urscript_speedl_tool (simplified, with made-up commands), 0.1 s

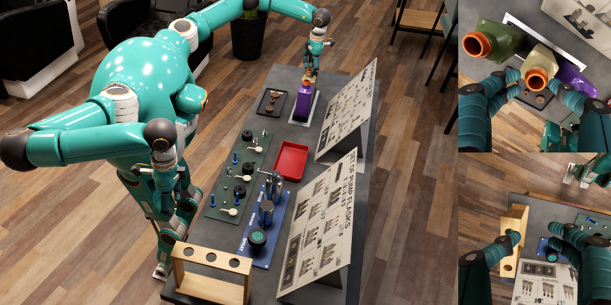R -147 774 629, 0 100 0, 5 0 100, 36, tips 0 -27 145, 12 26 147, -12 26 147. L 348 865 1444, -1 100 10, 17 10 -98, 36, tips 0 27 145, 12 -26 147, -12 -26 146. Base. Camera 1866, 0 69 73, 100 0 0

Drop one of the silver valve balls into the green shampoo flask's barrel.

right: speedl(in_tool([0.000, 0.000, 0.000, 0.00, 0.00, 0.00]), a=5)
right: rq_move(182)
right: set_thumb([0.000, 0.000, 0.000])
right: set_index([0.000, 0.000, 0.000])
right: set_middle([0.000, 0.000, 0.000])
left: speedl(in_tool([-0.001, -0.004, -0.050, 0.00, 0.00, 0.00]), a=5)
left: rq_move(182)
left: set_thumb([0.000, 0.000, 0.000])
left: set_index([0.000, 0.000, 0.000])
left: set_middle([0.000, 0.000, 0.000])
set_base([0.000, 0.000, 0.00])
